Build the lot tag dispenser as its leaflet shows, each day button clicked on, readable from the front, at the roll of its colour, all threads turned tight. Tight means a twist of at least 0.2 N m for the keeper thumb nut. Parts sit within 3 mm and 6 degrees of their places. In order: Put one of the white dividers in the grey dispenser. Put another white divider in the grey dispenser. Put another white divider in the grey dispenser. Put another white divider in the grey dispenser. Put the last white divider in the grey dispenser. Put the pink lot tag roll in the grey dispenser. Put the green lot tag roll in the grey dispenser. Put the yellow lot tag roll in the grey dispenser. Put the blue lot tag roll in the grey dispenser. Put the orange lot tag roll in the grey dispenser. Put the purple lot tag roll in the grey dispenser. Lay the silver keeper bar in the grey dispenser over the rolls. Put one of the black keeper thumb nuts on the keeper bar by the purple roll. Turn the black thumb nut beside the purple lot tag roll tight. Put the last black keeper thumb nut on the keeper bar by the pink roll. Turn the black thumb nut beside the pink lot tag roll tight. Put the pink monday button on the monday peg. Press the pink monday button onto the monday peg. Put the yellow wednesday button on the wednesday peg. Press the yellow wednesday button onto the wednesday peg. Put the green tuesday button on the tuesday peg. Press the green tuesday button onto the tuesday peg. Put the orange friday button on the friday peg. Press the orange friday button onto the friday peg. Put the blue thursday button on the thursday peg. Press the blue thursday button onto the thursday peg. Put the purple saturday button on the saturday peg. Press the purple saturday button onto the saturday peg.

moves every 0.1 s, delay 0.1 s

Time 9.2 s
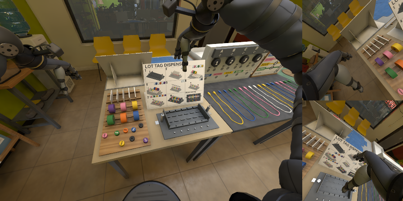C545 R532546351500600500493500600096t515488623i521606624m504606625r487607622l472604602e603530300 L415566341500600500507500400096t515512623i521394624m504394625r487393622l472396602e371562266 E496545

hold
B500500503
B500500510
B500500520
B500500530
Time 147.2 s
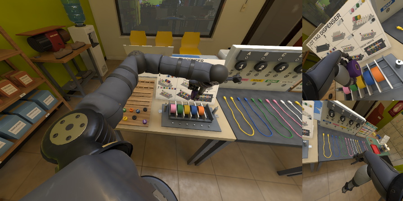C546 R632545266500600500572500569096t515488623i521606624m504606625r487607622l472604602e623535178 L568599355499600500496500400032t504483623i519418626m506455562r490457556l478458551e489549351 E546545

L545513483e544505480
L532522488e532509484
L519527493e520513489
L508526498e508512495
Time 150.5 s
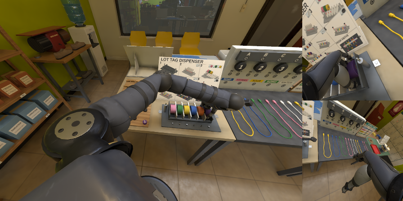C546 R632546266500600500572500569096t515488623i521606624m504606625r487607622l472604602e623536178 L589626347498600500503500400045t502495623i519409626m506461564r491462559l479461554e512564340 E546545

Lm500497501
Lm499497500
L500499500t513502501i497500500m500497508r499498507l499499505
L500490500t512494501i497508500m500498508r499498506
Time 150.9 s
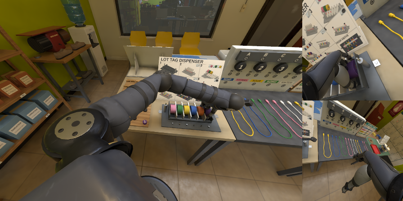C546 R632546266500600500572500569096t515488623i521606624m504606625r487607622l472604602e623536178 L589626347498600500503500400046t503495623i518410626m506458566r491462559l479462554e512564340 E546545

L500479500t510483500i498519499m500498504r500497502l500499502e500487502
L500468500t504471497i501530496m500500497r500499498l501499497e498482503
L499463500t501505500i499494500m500500502r500500502l500500501e500481502
L499465500r500500502l500500502e499481502
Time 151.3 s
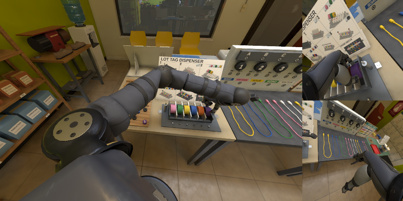C546 R632545266500600500572500569096t515488623i521606624m504606625r487607622l472604602e623536178 L589615347499600500503500400016t515476623i516433624m506457570r490460563l479460556e512560341 E546545

L500471500i499480501m500500502r500500502l500501502
L500477500m500499501r500500501l500500501
L500482500r500500501
L500490500
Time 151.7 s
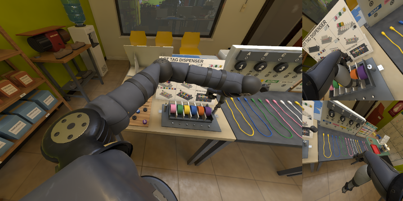C546 R632545266500600500572500569096t515488623i521606624m504606625r487607622l472604602e623535178 L589604347498600500503500400045t515494624i515412625m506457574r490460566l478461559e512553341 E546545

hold
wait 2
Li500499500m500500501
Lt500504501i502494501m499500512
Lt500510501i505491501m498486535
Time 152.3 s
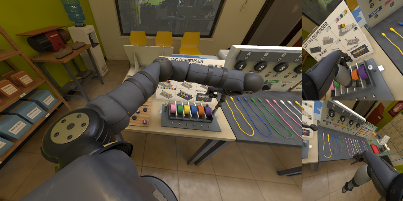C546 R632545266500600500572500569096t515488623i521606624m504606625r487607622l472604602e623535178 L589602347498600500503500400046t515495624i515412625m506456574r490460566l478461559e512551341 E546545

Lt500515499i506489500m499463547
Lt500513498i507488498m501442537
Lm502456517
Lm502473502
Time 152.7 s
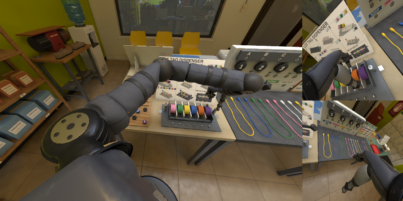C546 R632545266500600500572500569096t515488623i521606624m504606625r487607622l472604602e623535178 L589602347498600500503500400083t515509624i521399626m505423623r490460566l478461559e512551341 E546545

Lm500488499
hold
hold
Lm500499500
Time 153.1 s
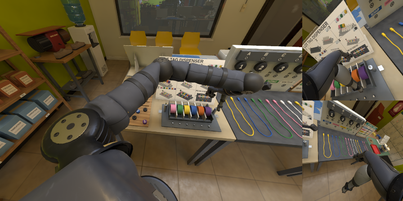C546 R632545266500600500572500569096t515488623i521606624m504606625r487607622l472604602e623535178 L589602347498600500503500400096t515512623i524394624m506394625r490460566l478461559e512551341 E546545

L494499501500502500500t500487501i500508501m500509500
L484498503499507500500t500484501i500512501m500512500
L472496505498512500500t500485501i500513501m500512500
L463495507498515500500t500488500i500511500m500512500
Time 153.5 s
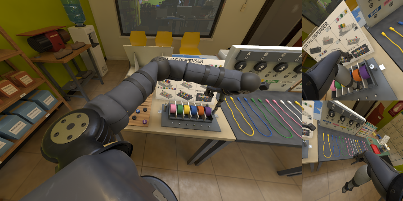C546 R632545266500600500572500569096t515488623i521606624m504606625r487607622l472604602e623535178 L586602347498600500498500400086t515502624i524402626m506401625r490460566l478461559e508551343 E546545

L458494508497517500500t500486500i500512500m500512500e448494521
L457494508497518500500t500488500i500511500m500512500
L457494507497518501500t500495500i500511500m500512500
L458495507498518501500t500497500i500505500m500505500
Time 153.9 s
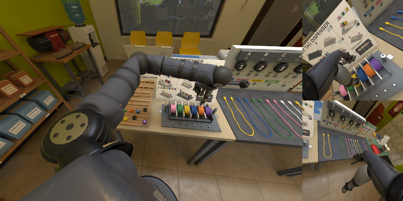C546 R632545266500600500572500569096t515488623i521606624m504606625r487607622l472604602e623535178 L569600350498600497474496403055t515486624i524417626m506416625r490460566l478461559e486550352 E546545

L458494508498518501500i500504500m500504500
L457494508497518501500t501492499i499504499m500504499r500500499l501500499
L457494507497518502500t500499500i500502500m500502500r500499500l501500500
L458494507497518502500t501491499i500505499m500505499r500500499l501500499
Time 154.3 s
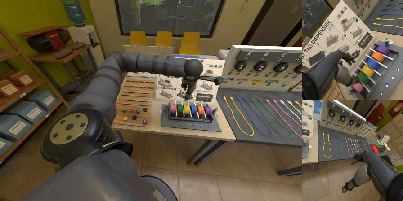C546 R632545266500600500572500569096t515488623i521606624m504606625r487607622l472604602e623535178 L551597353496600494450493414044t515482624i524424625m506423625r490460566l478461559e461550355 E546545

L459494507498518501500t500503500i500499500m500499500r500500501l500500501
L458495507498518501500
L457495507498518502500
L458495508498518502500
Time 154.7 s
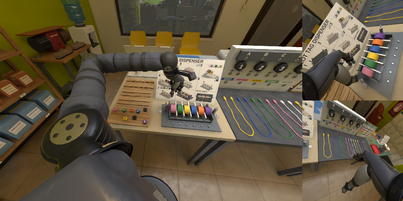C546 R632545266500600500572500569096t515488623i521606624m504606625r487607622l472604602e623535178 L533595356492599493429490431041t515480624i523425625m506425625r490460566l479461560e438552350 E546545

L458494507498518502500
L458494507498518503500
L458494507499518503500
L458494507499518502500
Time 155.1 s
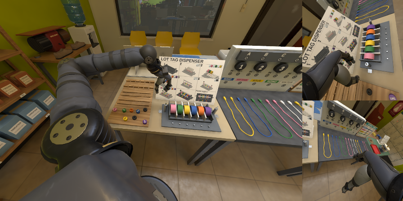C546 R632545266500600500572500569096t515488623i521606624m504606625r487607622l472604602e623535178 L514592359487599493413485452044t515483624i523424625m506424625r490460567l479461560e420553341 E546545

L458495507499518503500
L458495507499518503500
L458495507499518503500
L458495507499518503500e483504484
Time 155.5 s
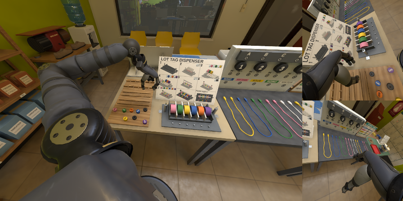C546 R632545266500600500572500569096t515488623i521606624m504606625r487607622l472604602e623535178 L496590363482598497404482477044t515483624i523424625m506424625r490460567l479461560e409553332 E546545

L458494507499518503500e486505486
Re500500501 L458494507499518503500e489506488
L462494507500517503500
L467496506500515502500
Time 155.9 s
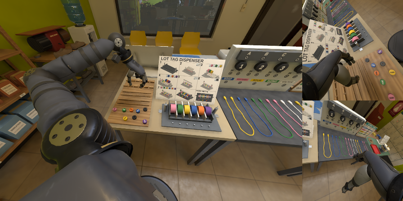C546 R632545266500600500572500569096t515488623i521606624m504606625r487607622l472604602e623535178 L478587366479598501402479503044t515483624i523424625m506424625r490460567l479461560e403555326 E546545

L472497504500512502500
L479497503500509502500
L487498502500506502500
L494500501
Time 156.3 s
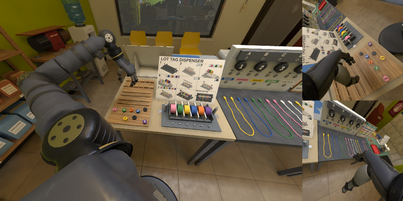C546 R632545266500600500572500569096t515488623i521606624m504606625r487607622l472604602e623535178 L466586368477597505405476521044t515483624i523424625m506424625r490460567l479461560e400556323 E546545

hold
hold
hold
hold
Le498495499
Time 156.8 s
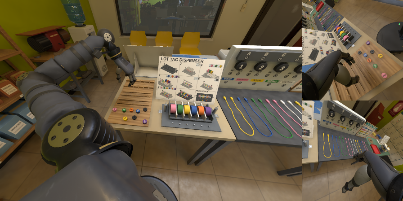C546 R632545266500600500572500569096t515488623i521606624m504606625r487607622l472604602e623535178 L464586368476597505406475523044t515483624i523424625m506424625r490460567l479461560e400556322 E546545

Re500499499 Le498490497
Le498488496
Re499499499 Le498489497
Le498487496
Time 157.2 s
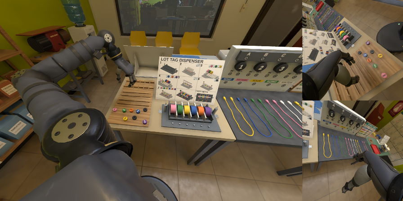C546 R632546266500600500572500569096t515488623i521606624m504606625r487607622l472604602e623536178 L464586368476597505406475523044t515483624i523424625m506424625r490460567l479461560e399553322 E546545

Le499488497
Le499487497
Le499485496
Le499485496
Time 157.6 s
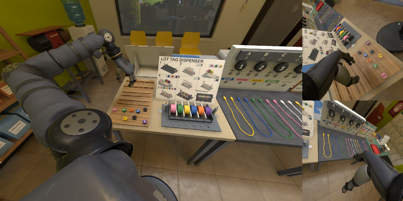C546 R632545266500600500572500569096t515488623i521606624m504606625r487607622l472604602e623535178 L464586368476597505406475523044t515483624i523424625m506424625r490460567l479461560e399547320 E546545

Le500483496
L500499500e501480496
Le501482496
Le502481496
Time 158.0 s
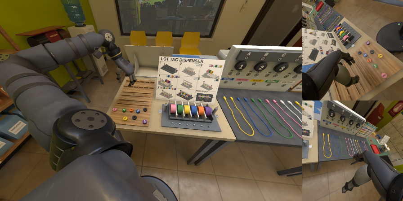C546 R632545266500600500572500569096t515488623i521606624m504606625r487607622l472604602e623535178 L464586368476597505406475523044t515483624i523424625m506424625r490460567l479461560e399540319 E546545

Le503477495
Le504475494
Le506474494
Le508473495
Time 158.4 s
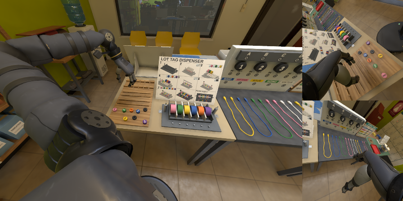C546 R632545266500600500572500569096t515488623i521606624m504606625r487607622l472604602e623535178 L464586368476597505406475523044t515483624i523424625m506424625r490460567l479461560e401530317 E546545

Le506480496
hold
hold
hold
